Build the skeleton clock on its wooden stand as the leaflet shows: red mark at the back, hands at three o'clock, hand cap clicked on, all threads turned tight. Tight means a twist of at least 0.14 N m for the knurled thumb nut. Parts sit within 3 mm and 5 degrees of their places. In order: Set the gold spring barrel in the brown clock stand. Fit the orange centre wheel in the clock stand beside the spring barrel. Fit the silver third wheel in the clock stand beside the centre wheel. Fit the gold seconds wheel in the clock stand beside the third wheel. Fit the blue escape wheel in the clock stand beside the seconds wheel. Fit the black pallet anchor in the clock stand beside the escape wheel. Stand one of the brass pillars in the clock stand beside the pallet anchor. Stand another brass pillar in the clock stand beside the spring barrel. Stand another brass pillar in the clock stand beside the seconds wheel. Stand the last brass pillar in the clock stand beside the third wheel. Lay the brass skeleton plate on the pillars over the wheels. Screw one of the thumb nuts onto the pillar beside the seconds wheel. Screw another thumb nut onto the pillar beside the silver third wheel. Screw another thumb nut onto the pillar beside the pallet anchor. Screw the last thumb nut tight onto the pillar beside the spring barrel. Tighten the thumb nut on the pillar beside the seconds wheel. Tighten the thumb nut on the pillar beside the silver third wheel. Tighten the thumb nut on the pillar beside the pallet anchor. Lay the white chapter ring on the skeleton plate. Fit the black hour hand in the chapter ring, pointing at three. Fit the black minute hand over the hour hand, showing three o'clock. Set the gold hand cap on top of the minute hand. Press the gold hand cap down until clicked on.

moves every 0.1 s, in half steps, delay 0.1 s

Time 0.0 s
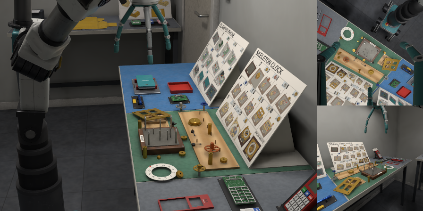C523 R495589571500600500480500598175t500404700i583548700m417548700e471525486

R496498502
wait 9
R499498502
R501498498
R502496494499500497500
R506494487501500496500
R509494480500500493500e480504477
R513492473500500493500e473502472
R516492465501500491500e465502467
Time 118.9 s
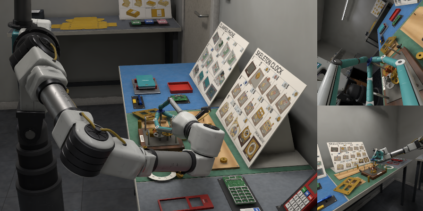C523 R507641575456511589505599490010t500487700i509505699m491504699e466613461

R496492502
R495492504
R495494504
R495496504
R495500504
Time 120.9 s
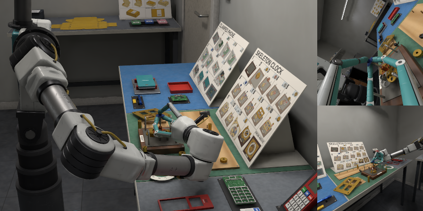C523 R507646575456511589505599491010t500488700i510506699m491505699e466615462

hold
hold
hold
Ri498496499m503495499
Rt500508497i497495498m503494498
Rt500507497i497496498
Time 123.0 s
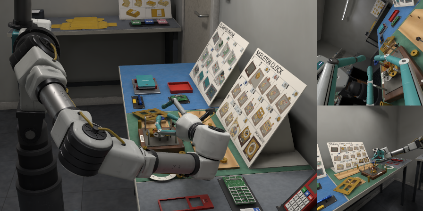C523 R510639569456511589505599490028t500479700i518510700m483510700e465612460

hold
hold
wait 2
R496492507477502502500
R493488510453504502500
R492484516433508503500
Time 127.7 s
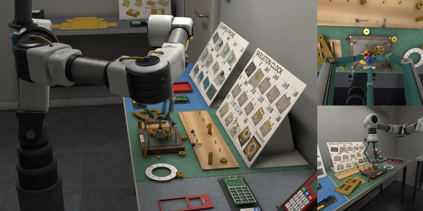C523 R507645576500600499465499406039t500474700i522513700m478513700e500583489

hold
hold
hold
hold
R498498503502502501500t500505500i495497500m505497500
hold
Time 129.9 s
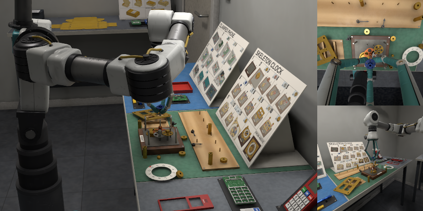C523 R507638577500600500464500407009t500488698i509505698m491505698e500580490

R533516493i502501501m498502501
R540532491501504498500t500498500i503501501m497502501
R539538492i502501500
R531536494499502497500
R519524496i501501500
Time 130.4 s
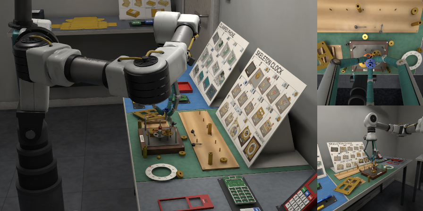C523 R513643575500600501462501407015t500485699i512507699m488507699e499583488

hold
Rm499500500
hold
Rt500499500
hold
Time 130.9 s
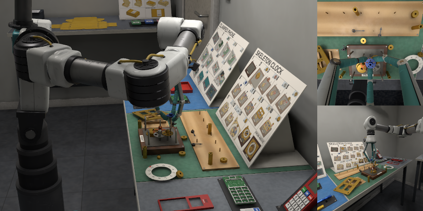C523 R515645575501600501462501407017t500485699i513507699m487507699e499584488

hold
R499500504
R500502507t500502500i498499500m502499500e500498500
R499506509i498499499m503498499e500498500
R499508509
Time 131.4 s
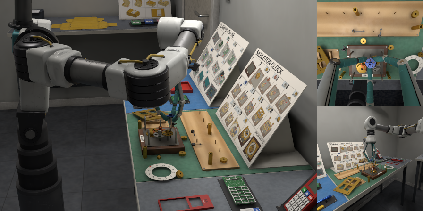C523 R516646575501600501462501407016t500485699i512507699m488507699e499583488

R498510506m501500500
R499510504i501500500m499501500
R498510503i501501501
R498508503t500499500
R497506501m499500500
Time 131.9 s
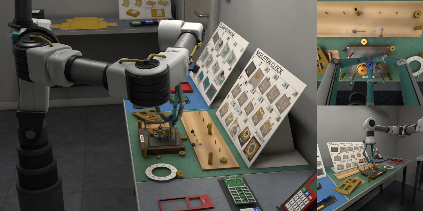C523 R516648576501600501462501407015t500486699i512507699m488507699e499584489

R497504501i501500500
R497504501
hold
R499502502
hold
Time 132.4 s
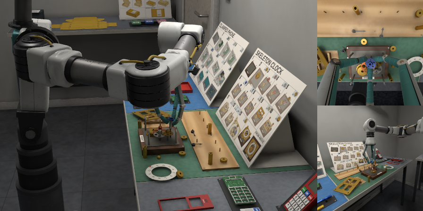C523 R516649576501600501462501407017t500485699i513507699m488507699e499585488

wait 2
R497496501
R496494502
R496492502
R496492502
R499492502
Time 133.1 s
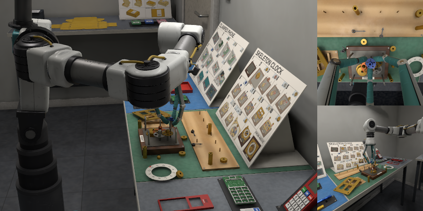C523 R516649576501600501462501407017t500485699i513507699m488507699e499584488

R499492502
hold
hold
hold
hold
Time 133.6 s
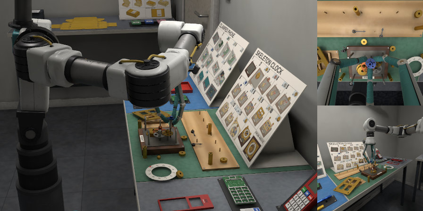C523 R516648576501600501462501407017t500485699i513507699m488507699e499584489

R497496501504500498500
R496496499508500496500
R494494498514500493500
R493496496518500491500
R493496496524500490500
R494498494526500486500
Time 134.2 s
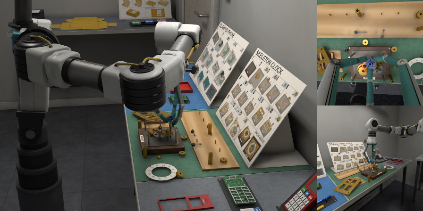C523 R516648576506599510463511408017t500485699i513507699m488507699e495585482

R492498494526500486500
R492500494525500488500
R493500496521500490500
R497502498517500492500
hold
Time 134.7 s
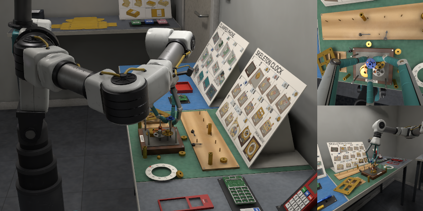C523 R515648575513596525464528411017t500485699i513507699m488507699e486588472

R496498502
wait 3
R499498502
hold
R500500500
hold
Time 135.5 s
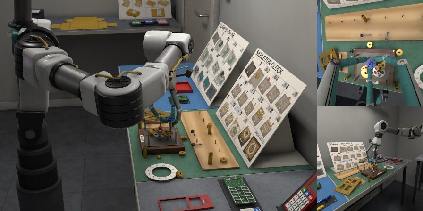C523 R515648575514595527464531412017t500485699i513507699m488507699e484588470

R499502502
hold
R496502502
R496502502
R497502501
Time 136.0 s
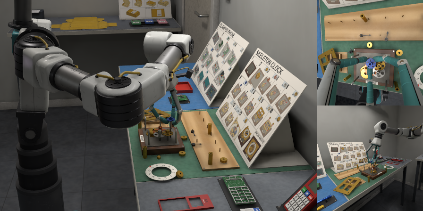C523 R515649575514595527464531412017t500485699i513507699m488507699e484588470

R499502502
hold
hold
hold
hold
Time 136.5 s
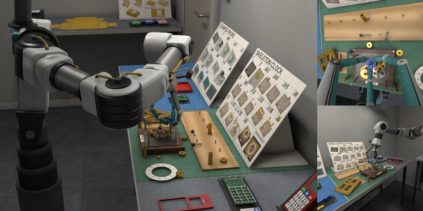C523 R516649575514595527464531412017t500485699i513507699m488507699e484589470

R496500502
R496504502
R496506502
R497508501
R497510501
R499510502
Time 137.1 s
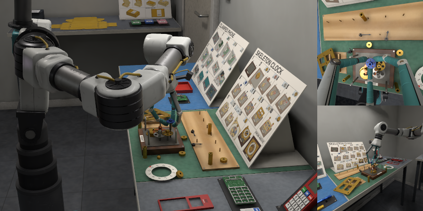C523 R515651575514595527464531412017t500485699i513507699m488507699e484589470

R498508503491500503500
R499506504482500509500
R500504507472500513500
R502504508467502517500
R502504508467502517500
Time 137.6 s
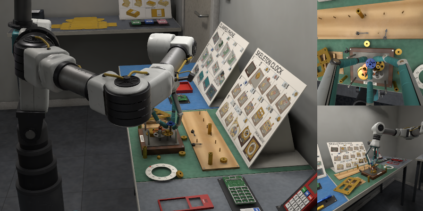C523 R515653575508598516463518409017t500485699i513507699m488507699e491589477

R501504506468500515500
R499504504475500512500
R499502502483500508500
hold
R497500501494500501500
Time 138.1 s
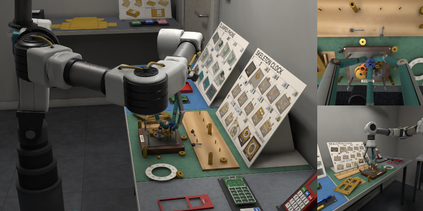C523 R515654575501600501462501408017t500485699i513507699m488507699e499588487

hold
hold
hold
Rm499501500
Rt500498500i502501500m498502500e498496496
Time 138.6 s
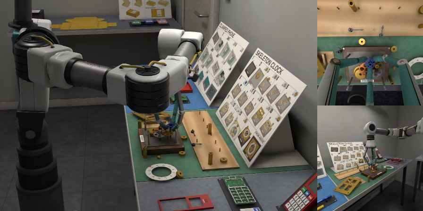C523 R515654575501600500462500408017t500485699i513507699m487507699e499588488

R497500501t500495501i504503501m495503501
R497500501502500501500t500493501i506504501m494503501
Rt500495500i505503500
hold
Rm499501500
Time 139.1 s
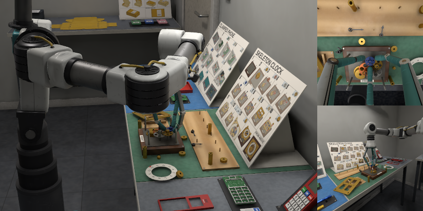C523 R515655574500600501462500408031t500478699i519511699m481511700e499587487

hold
hold
hold
hold
hold
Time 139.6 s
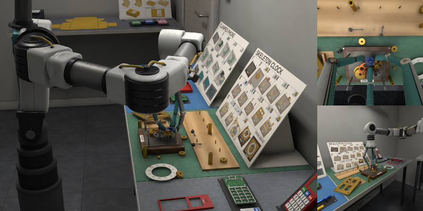C523 R515655575500600501462501408032t500478699i520511699m481511700e499587487

hold
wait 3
R498492503
R498472506498496499500
R499448509498488499500
R499434519500456500500
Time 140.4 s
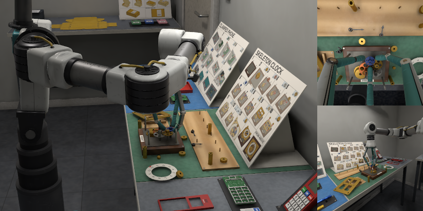C523 R515653575500600500463500407032t500478699i520511699m481511700e499586488

R501434527500422500500
R500446539500396500500e520478535
R503458550498382499500e525482546
R503474560498378499500e528488552
R503486564500376500500e526494554
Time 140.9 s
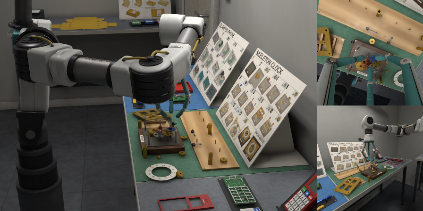C523 R516642581500600500517500401032t500478699i520511699m481511700e504582496

R503500564500376500500
R503510564500374500500
R503522560500374500500
R503530557500374500500
R502542547500376500500
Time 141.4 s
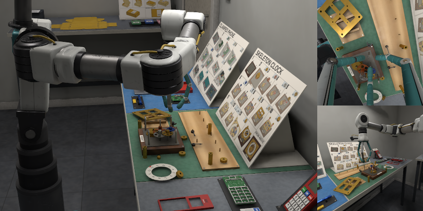C523 R517644593500600500584500446032t500478699i520511699m481511700e508583507

R502550537500380500500
R499556526500400500500
R499558516500426500500
R498544511500456500500
R498526506
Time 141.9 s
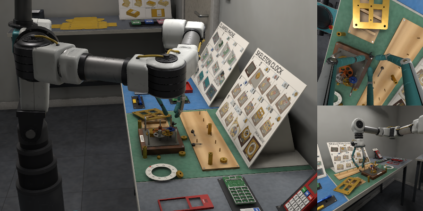C523 R518654599500600499599500511032t500478699i520511699m481511700e510589511

hold
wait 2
R497498501
hold
hold
R497506501501512498500t500504500i496498500m504497500
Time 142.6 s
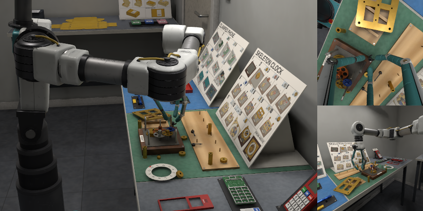C523 R518656599500600500599500517032t500478699i520511699m481511700e510590511

R497516501501520498500
R497524501501520498500t500504500i496498500
R497526501t500503499i496497499m505498498
Rt500501500i499499500m501500500
R497510501
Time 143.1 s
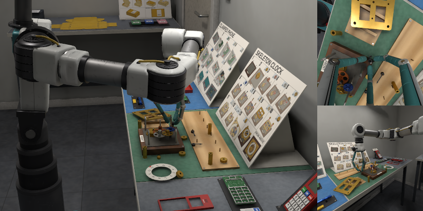C523 R517660599500600500600500508020t500483699i514508699m487508699e510592511

hold
hold
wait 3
R498498503t500504500i496498500m504497500
hold
R499498504499502502500t500504500m504497500
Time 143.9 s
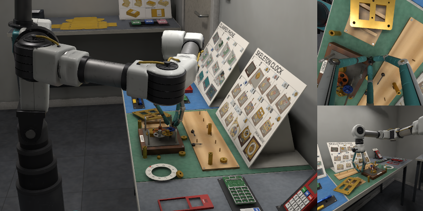C523 R517661599500600500600500508017t500485699i513507699m487507700e510592511

Rt500504500i496498500m505498500
Rt500504500i496498500m505498500
Rt500504500i496498500m505498500
R497498501t500502499i497498499m504498498
Rt500505498i493496497m507495496
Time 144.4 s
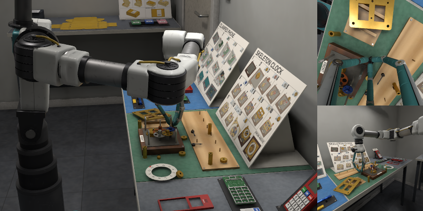C523 R518661599500600500600500507009t500489700i509506700m491505700e510592511

hold
Ri494496497
Rm505496498
hold
R497490501
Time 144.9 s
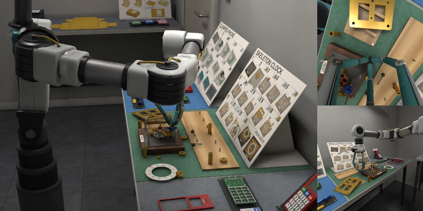C523 R518661599500600500600500507007t500489699i509505699m492505699e510592511

R497474501
R499454502501512498500
R498440503501534498500
R498434503500562500500e502466501
R496438502500588500500
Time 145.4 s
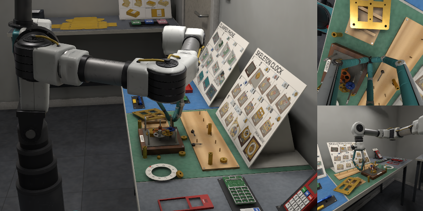C523 R518655599500600500600500498007t500489699i509505699m492505699e510588511

R496442499500606500500
R496448495500618500500
R495450489500622500500
R494452484500624500500
R494456477500624500500
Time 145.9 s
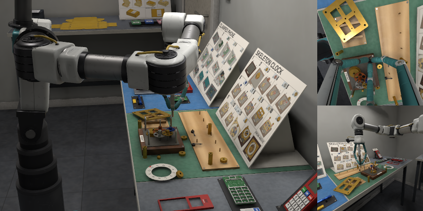C523 R517644598500600500574500433007t500489699i509505699m492505699e510583510

R492464468500624500500e488478468
R492472461500624500500
R493480457500624500500
R491488456500624500500
R491496453500624500500
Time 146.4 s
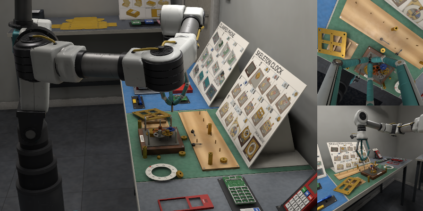C523 R516638591500600501501501400007t500489699i509505699m492505699e507580503

R491502453500626500500
R490508454500626500500
R491518460500614500500i495496498m504495498
R491530470500592500500e481510463
R495530479500564500500
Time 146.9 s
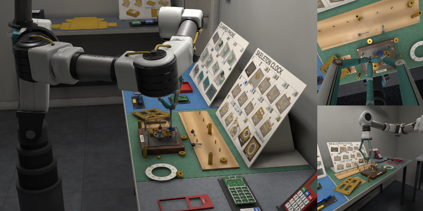C523 R515640583501600501428501430008t500489699i509505699m492504699e503581495

R497522491
R497508498500518500500
R497502501
hold
hold
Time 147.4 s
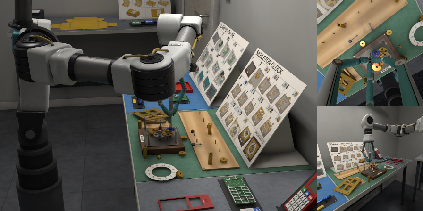C523 R515644581501600501415501448008t500489699i509505699m491504699e502582493

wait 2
R497500501501502498500
R497502501
R497506501
R497506501501502498500i496495498m505497498
R497506501
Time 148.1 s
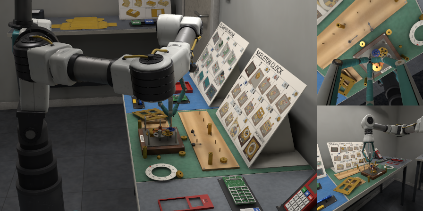C523 R515644580501600501414502449008t500489699i509505699m491504699e502582493

R497504501
R498504503
R498504503
R498508503
R497510501
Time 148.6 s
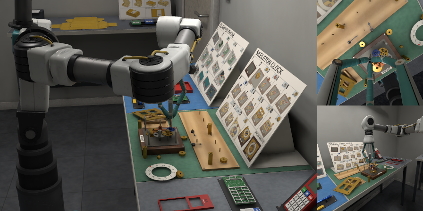C523 R515646580502600501414502449008t500489699i509504699m492504699e502583492

R497512501
R497512501t500506498i495497498m504495498
R496512502
R498514503
R499514502
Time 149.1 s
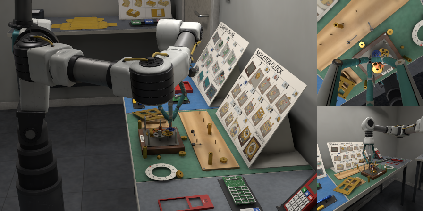C523 R515648580502600501414502449008t500489699i509505699m491504699e502584492

R499514502
R499512502
R497512501
R496512502
R497512501
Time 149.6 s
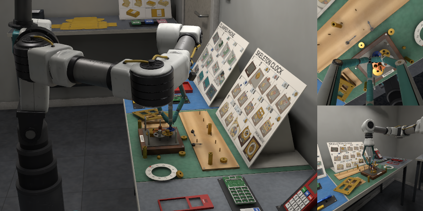C523 R515651580502600501414502449008t500489699i509505699m491504699e502586492

R499510502
hold
hold
hold
Rm506497498
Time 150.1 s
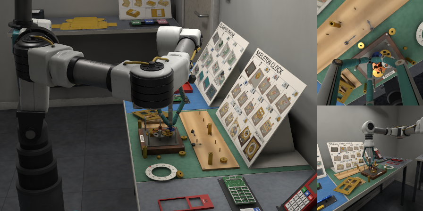C523 R515653580502600501414502449008t500489699i509505699m491504699e502586492

hold
hold
hold
hold
hold
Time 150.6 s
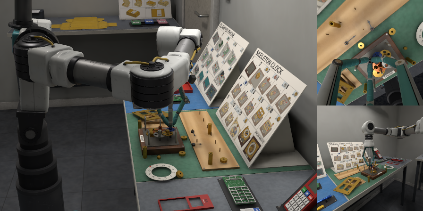C523 R515653580502600501414502449008t500489699i509505699m492505699e502586492

hold
Rt500503499i497498499m502498499
Rt500499500i499500500m500500501
Ri501500500m499500500
Rt500498500i502501500m499501500
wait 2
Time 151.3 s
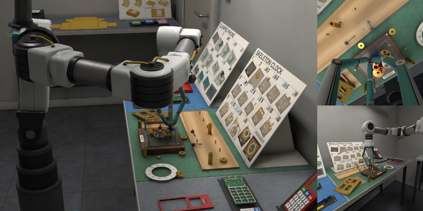C523 R515653580502600501414502449011t500487699i509505699m490506700e502586492

R497488501
R497472501i502501501
R497464501m499501500
hold
hold
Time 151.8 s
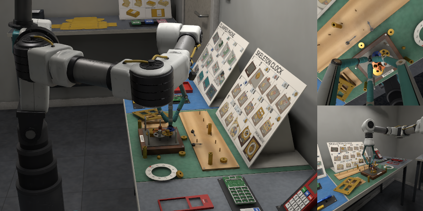C523 R515649580502600501414502449013t500487699i511506700m489507700e502585492

Rm499500500
hold
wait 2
R525500510500488500500t500495500i505503500m496502500
R555502518499476502500
R594506529497462501500
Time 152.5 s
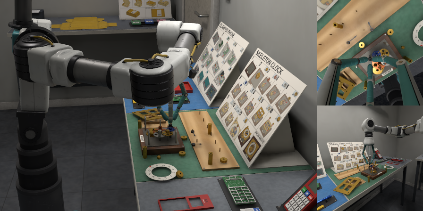C523 R516649581502600502415502447019t500484699i514508700m486508700e502585493

R620510537497450501500e528500555
R634512541497444501500
R636512541498442499500
R619516534498448499500
R595520527498458499500
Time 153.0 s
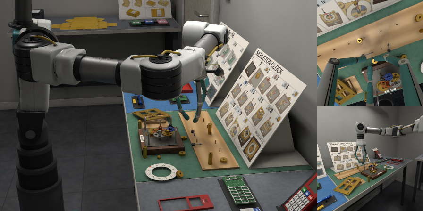C523 R540651588500600500437500422024t500482699i516509700m484509700e508585506

R560516519
R531508511501486498500
hold
hold
R497498501
